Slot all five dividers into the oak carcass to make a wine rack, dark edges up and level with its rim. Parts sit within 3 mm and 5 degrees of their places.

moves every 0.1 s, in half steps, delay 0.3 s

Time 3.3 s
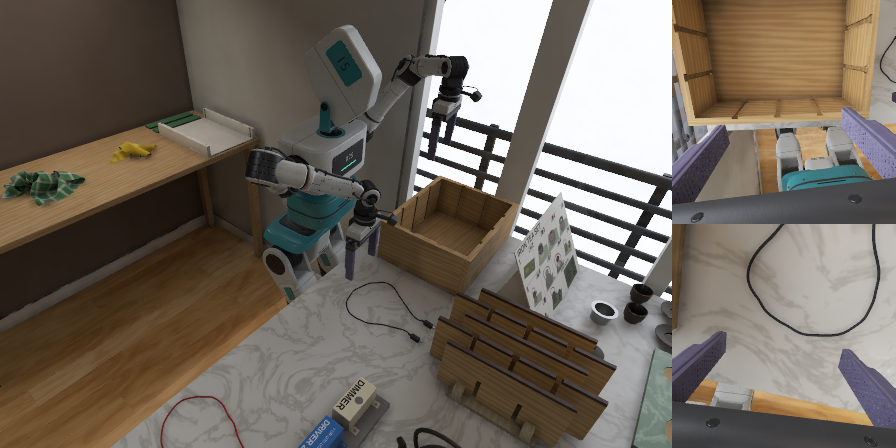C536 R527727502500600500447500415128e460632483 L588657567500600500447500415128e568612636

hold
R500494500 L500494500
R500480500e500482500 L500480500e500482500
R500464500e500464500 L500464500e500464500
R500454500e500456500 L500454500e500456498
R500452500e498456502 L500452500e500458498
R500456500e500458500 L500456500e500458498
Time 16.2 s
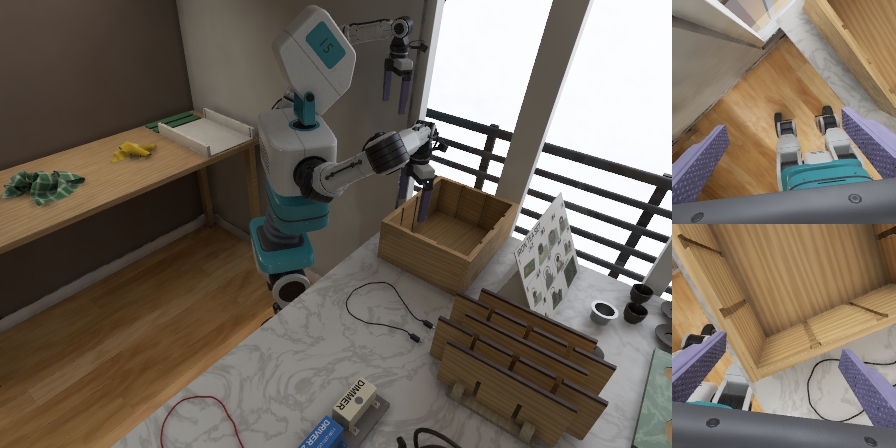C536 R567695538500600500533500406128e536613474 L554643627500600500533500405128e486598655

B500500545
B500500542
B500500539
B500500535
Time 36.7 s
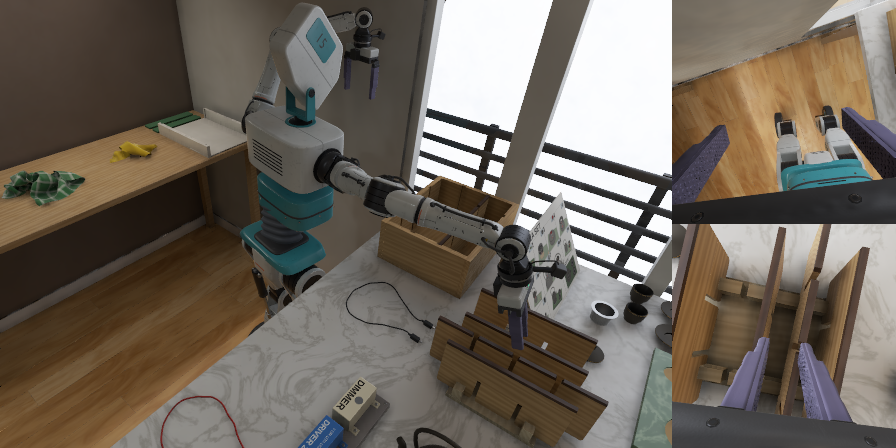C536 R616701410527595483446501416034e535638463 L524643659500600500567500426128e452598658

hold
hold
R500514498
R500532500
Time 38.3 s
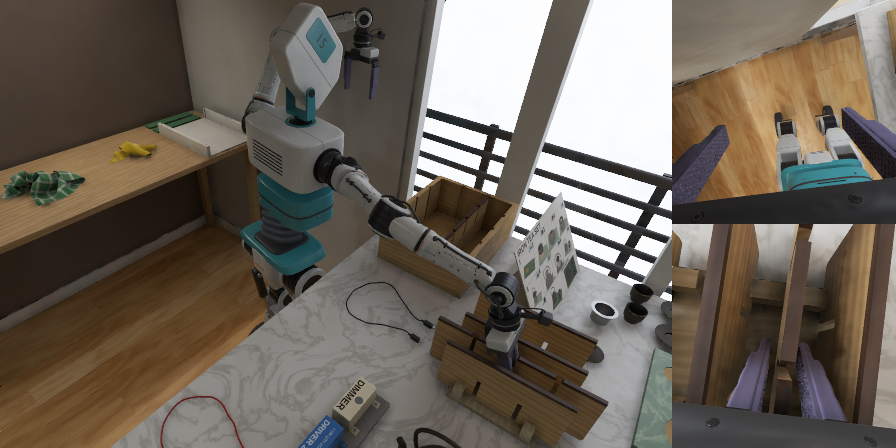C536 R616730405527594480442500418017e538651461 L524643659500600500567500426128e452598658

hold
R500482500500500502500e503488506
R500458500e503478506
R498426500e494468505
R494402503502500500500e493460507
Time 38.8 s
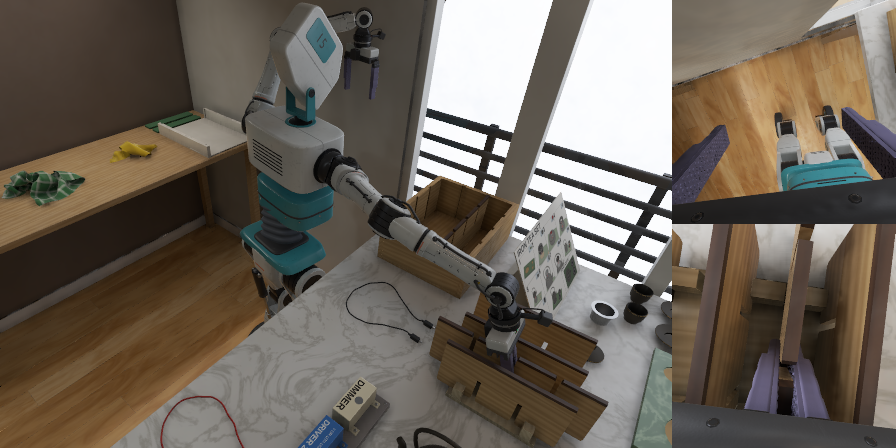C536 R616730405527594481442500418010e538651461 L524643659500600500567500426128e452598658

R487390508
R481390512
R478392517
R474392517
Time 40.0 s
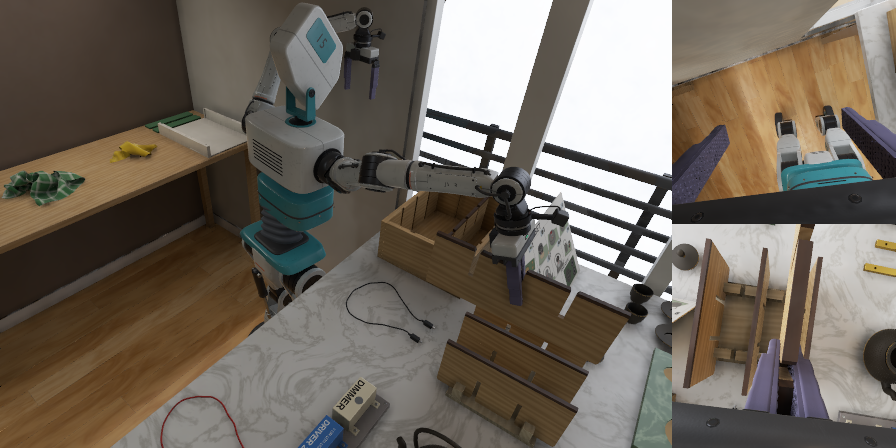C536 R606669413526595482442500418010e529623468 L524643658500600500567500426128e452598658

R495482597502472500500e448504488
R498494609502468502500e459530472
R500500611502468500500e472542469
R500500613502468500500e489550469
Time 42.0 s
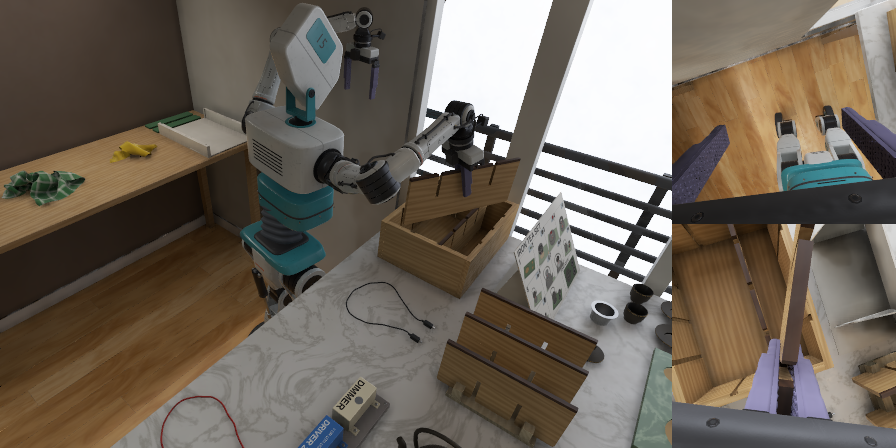C536 R601669524527595513547499412010e529629465 L524643659500600500567500426128e452598658

R498540605502470500500e566500537
R497540601502470500500e559492542
R498534589502474502500
R498528573502480502500
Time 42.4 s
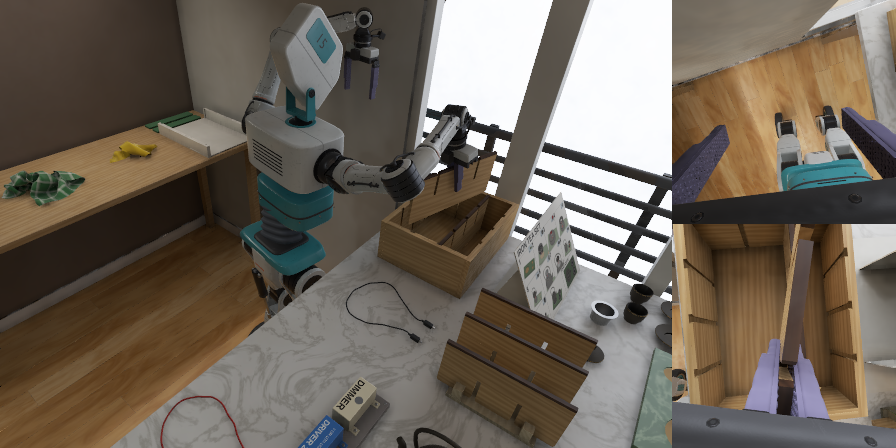C536 R600678547522596519565500424010e544630471 L524643659500600500567500426128e452598658

R500518550502486500500
R500508532504492500500
R502500516504496500500
hold
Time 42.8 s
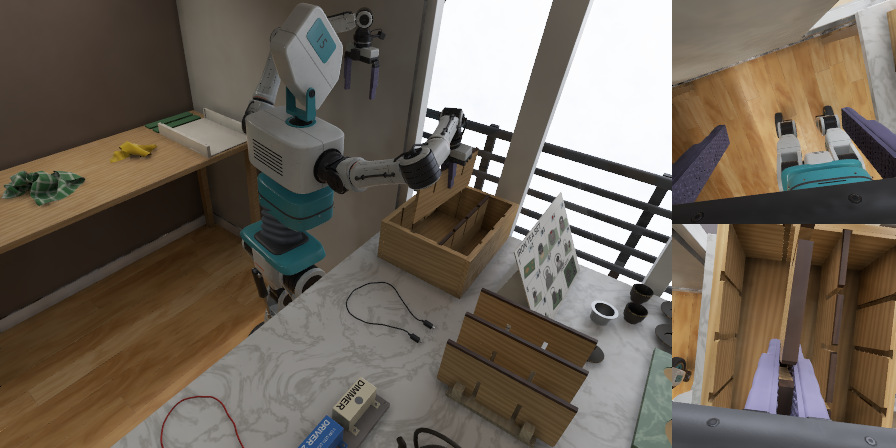C536 R600686564518596522578500437010e556627480 L524643659500600500567500426128e452598658

hold
hold
R500510500
R500524500498502498500
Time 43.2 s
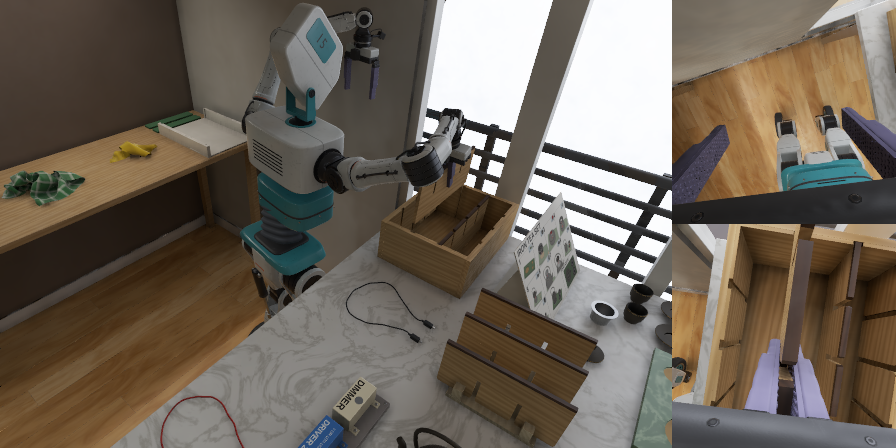C536 R600687567517596524580501439010e557626483 L524643659500600500567500426128e452598658

R500526500
R500520500
R500514500
R500512500
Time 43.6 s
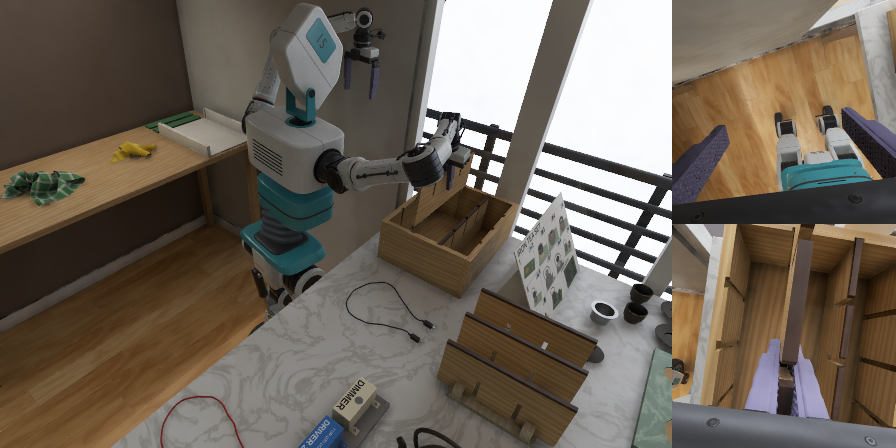C536 R600691567518596523579500439010e558626483 L524643659500600500567500426128e452598658

R500510500
R502510500
R500514498502500498500
R498520496504502496500
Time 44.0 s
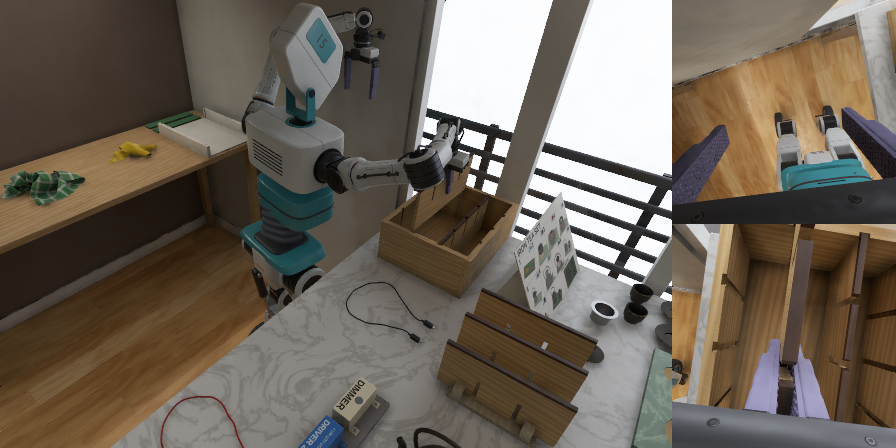C536 R600694567518596523579500439010e559628482 L524643659500600500567500426128e452598658

R498520496504502496500
R500518496504500498500
R500510498
hold
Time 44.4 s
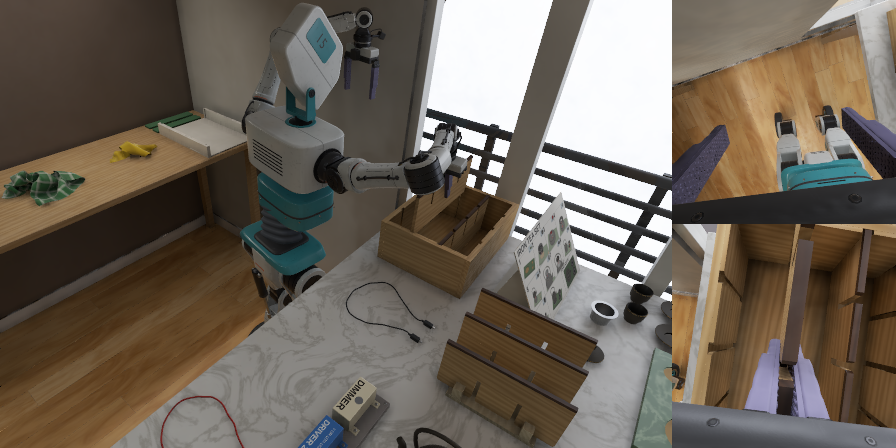C536 R600698567520595525579499439010e559631481 L524643659500600500567500426128e452598658

hold
R500502498
R500518498
R500540498
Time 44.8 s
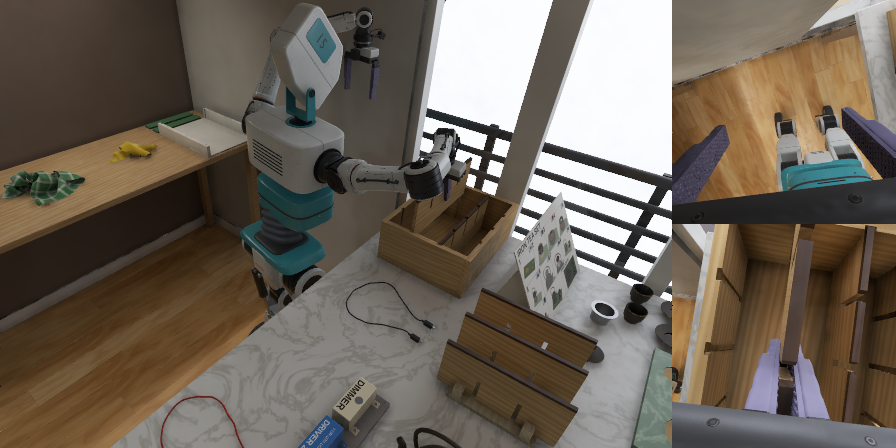C536 R600700567521594527579500439010e559634479 L524643659500600500567500426128e452598658

R500564498
R500580498
R502584498
R500578498
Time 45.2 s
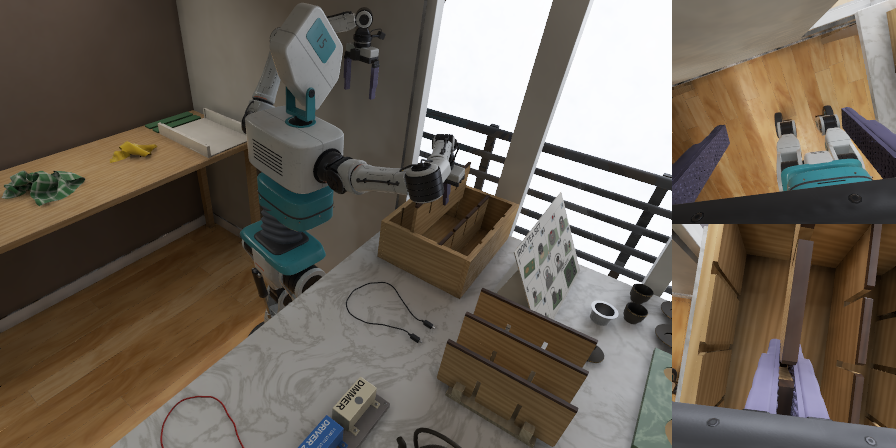C536 R600707567521594527579500439010e560636479 L524643659500600500567500426128e452598658

R500562498
R500544498
R502526498
R502516498500500500524
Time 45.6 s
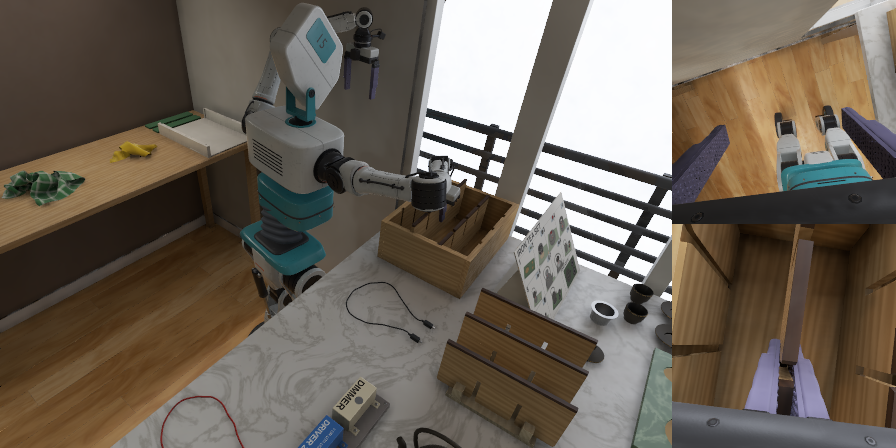C536 R600725567521594527579500439010e563643479 L524643659500600500567500426128e452598658

R502508498
R502504500
hold
R498500500
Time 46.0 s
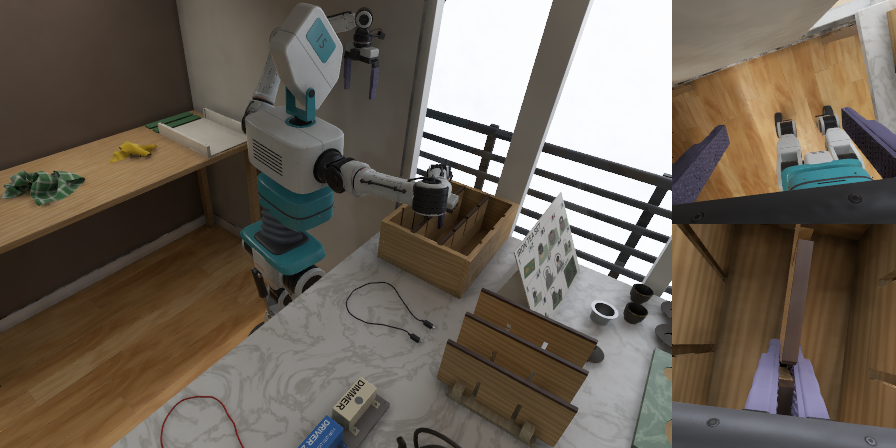C536 R600731567520594527579500439011e565647479 L524643659500600500567500426128e452598658

hold
hold
hold
hold
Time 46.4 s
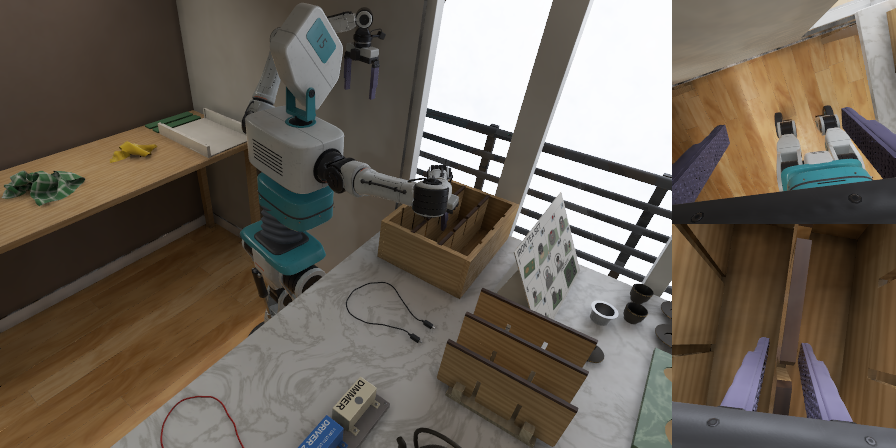C536 R600731567521594527579500439034e565647479 L524643659500600500567500426128e452598658

R500482500
R500458500
R498430500
R498408500
R500398496500502500500
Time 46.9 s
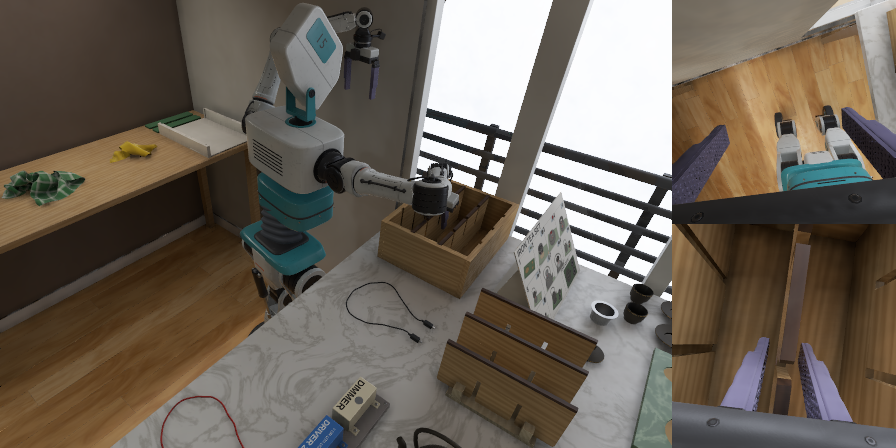C536 R600730567521594527579500439034e565646479 L524643659500600500567500426128e452598658

R498404486500504500500
R494432460498510502500
R492460432498518504500
R490482411499526506500
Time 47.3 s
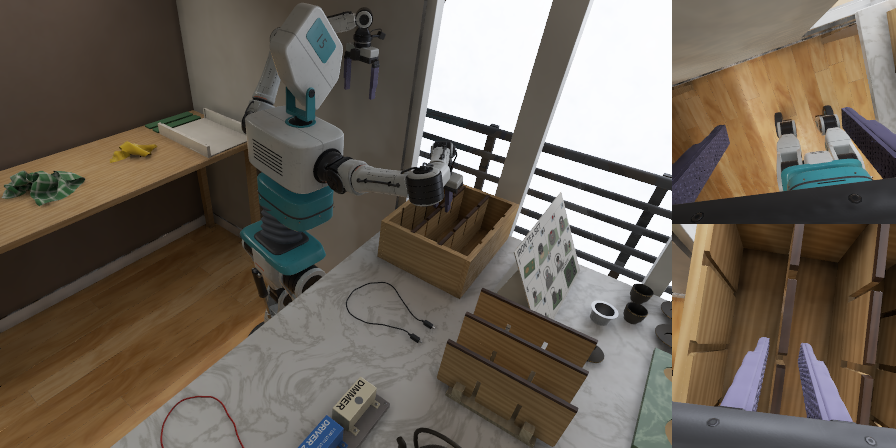C536 R600708566521594527579500438034e560638478 L524643659500600500567500426128e452598658

R486496395499530506500
R486502389499530506500
R486502389497530506500
R486504389497532506500e410476488
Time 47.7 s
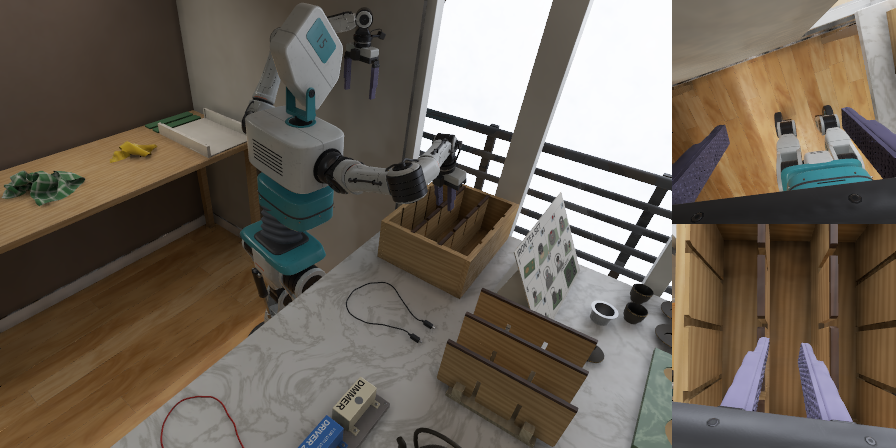C536 R598700550522595523568502427034e547632471 L524643659500600500567500426128e452598658

R486504389497532506500e420496485
R486500389497530506500e435530475
R488500389497530506500e444554468
R487502387497532506500e453562473
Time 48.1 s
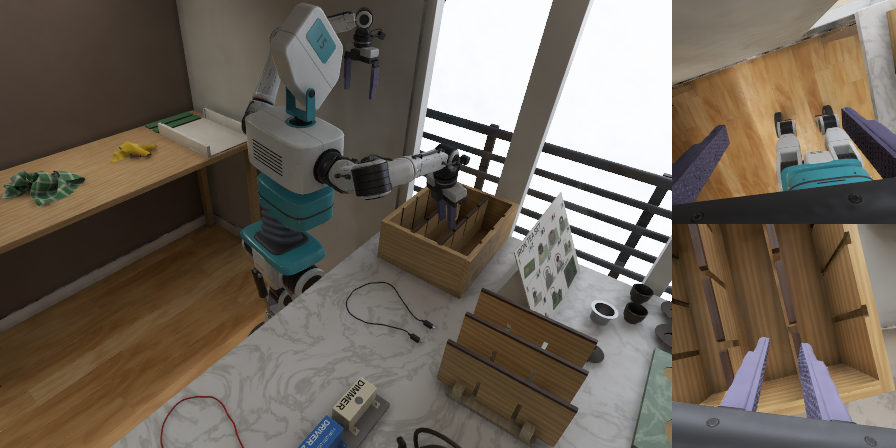C536 R595701526523596517549504413034e525627465 L524643659500600500567500426128e452598658

R485504387497532506500e459564478
R486502389497532506500e468566481
R490502390495530507500e477550489
R502502395495530507500e490518497
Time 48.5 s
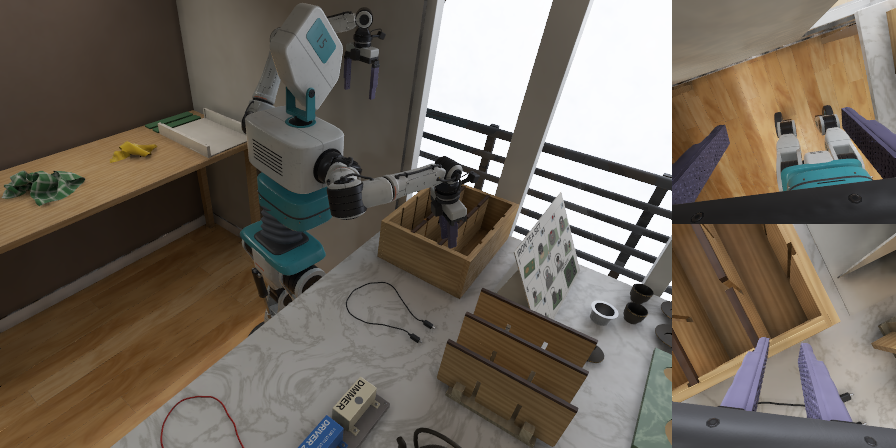C536 R592701504522597512530505405034e511637459 L524643659500600500567500426128e452598658

R517500403496532504500e506496501
R539500413496532504500e528488501
R560500423494532503500e550490500
R579502433494532501500e573488504
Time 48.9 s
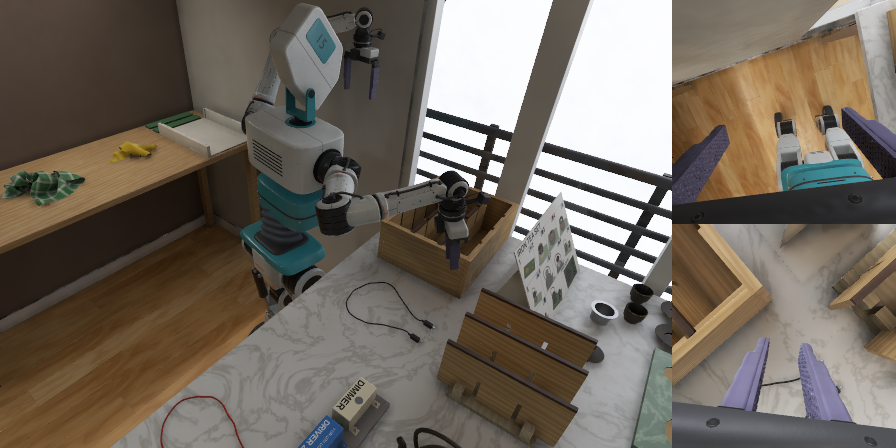C536 R590701481520598506507505400034e505648457 L524643659500600500567500426128e452598658

R590500438496532498500
R596500441496532498500
R598500443496532498500
R598500443494530499500
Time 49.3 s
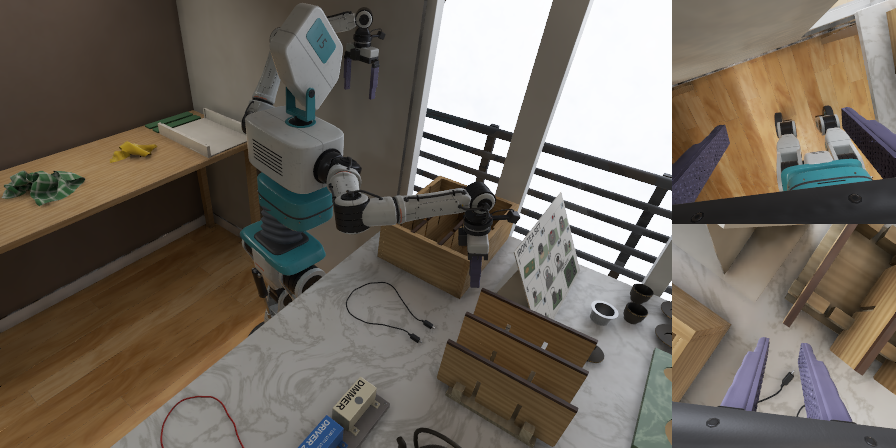C536 R604702462518598500479503402034e515645457 L524643659500600500567500426128e452598658

R596498443494530497500
R589498450496528496500
R578498457496524496500
R555500470496516496500
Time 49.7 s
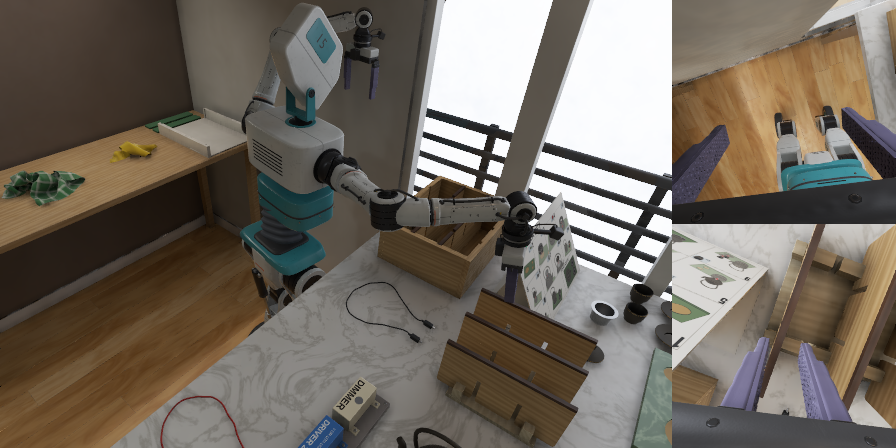C536 R625702449517598493457501410034e537646461 L524643659500600500567500426128e452598658

R532504482496510498500
R515504490
R506504497498502500500
hold
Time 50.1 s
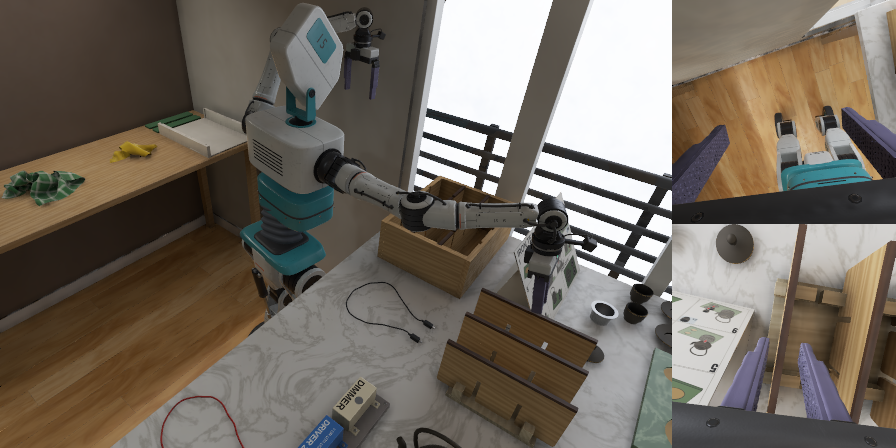C536 R639702441517598490444501417034e557652471 L524643659500600500567500426128e452598658

hold
R502514500
R502532500
R502558500
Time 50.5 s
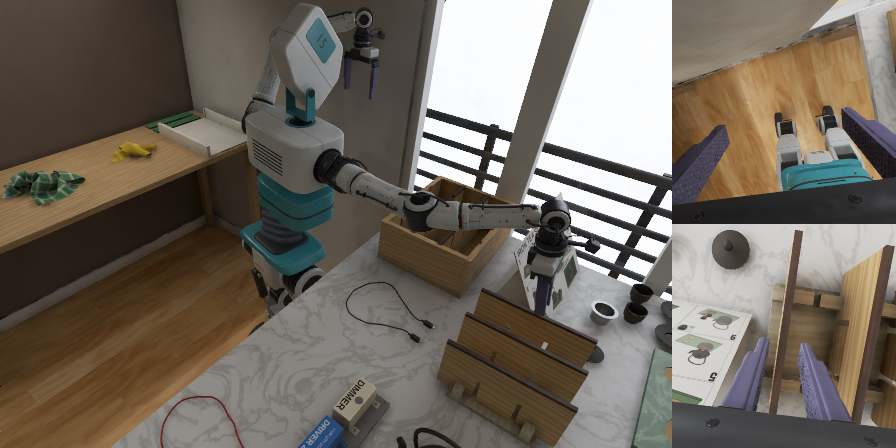C536 R640702440516598488442500418034e560653473 L524643659500600500567500426128e452598658

R502582500
R502592500
R502588500
R500566500
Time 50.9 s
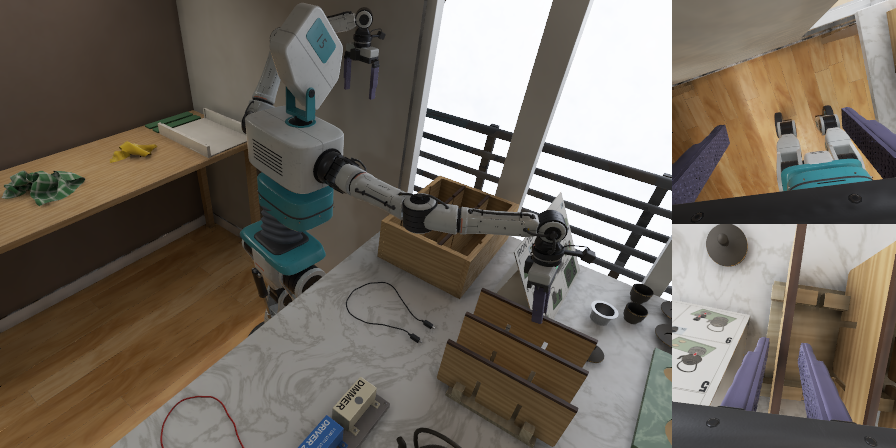C536 R640709440516598488442500418034e559654472 L524643659500600500567500426128e452598658

R500540500500500500466
R500520500
hold
hold
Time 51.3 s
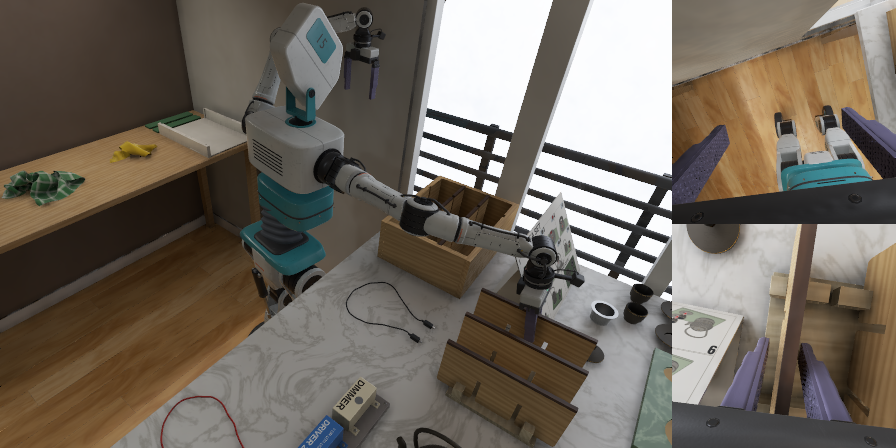C536 R641729440516598488442500418034e558656471 L524643659500600500567500426128e452598658

R500500500
hold
hold
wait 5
R502502502
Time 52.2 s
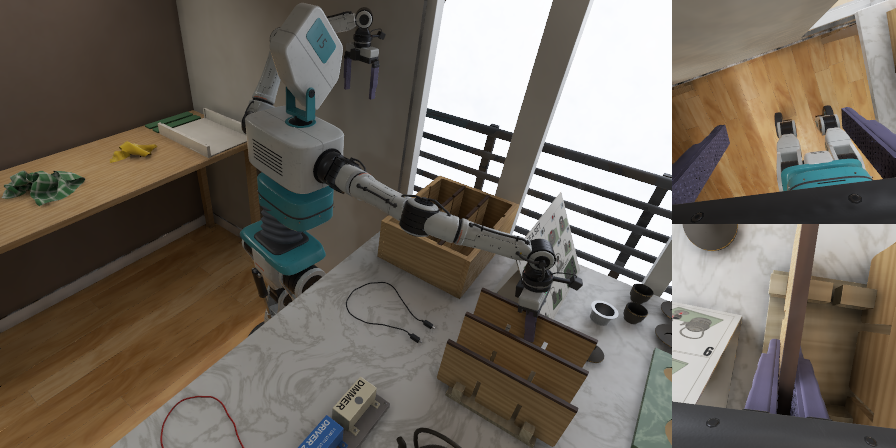C536 R640730440516598488442500418010e558657471 L524643659500600500567500426128e452598658

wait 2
R500502500
R500498500
R500482500
R500460500
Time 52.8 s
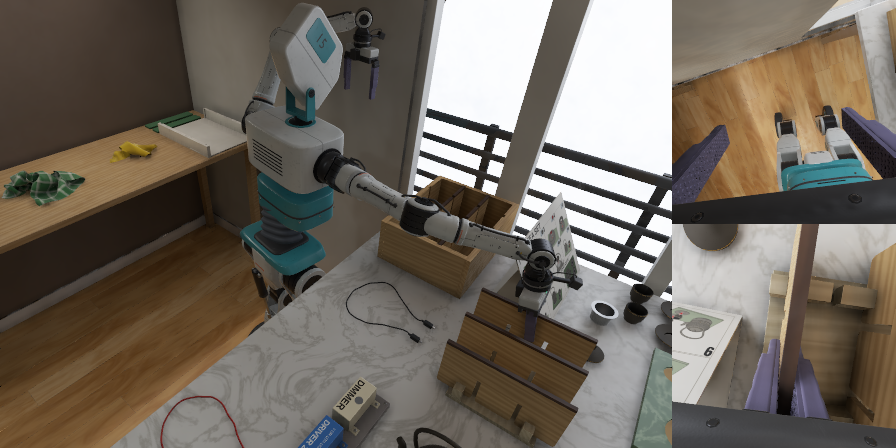C536 R641730440516598488442500418010e559657472 L524643659500600500567500426128e452598658

R494428505
R485404510502500500500
R466404524
R448416536
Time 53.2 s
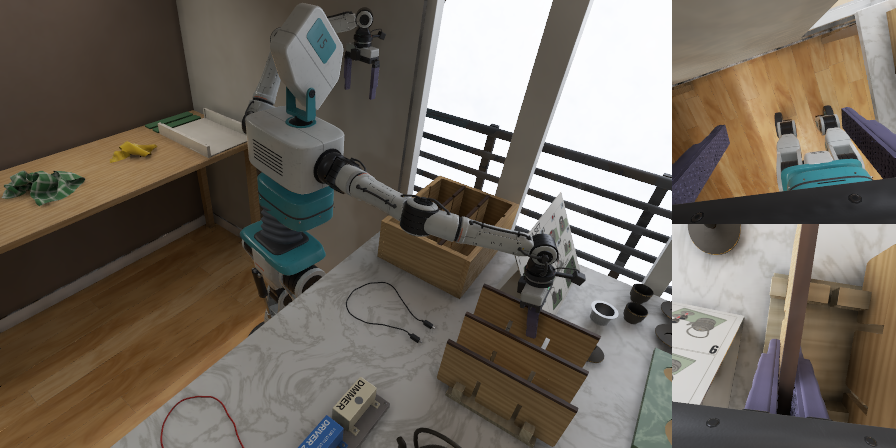C536 R641725440516598488442499418010e558656471 L524643658500600500567500426128e452598658

R436424543
R431426548
R429430552e434456483
R430434554
